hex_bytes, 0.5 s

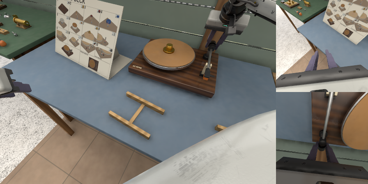R 355 322 562, 19 89 41, -90 -1 43, 30. L -346 277 237, -26 74 62, 91 -2 41, 32. Base. Head -25 50. Camera 423, 0 77 64, 100 0 0

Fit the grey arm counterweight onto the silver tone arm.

8098067F8800800800FF4800800800800800800C07800800800800800
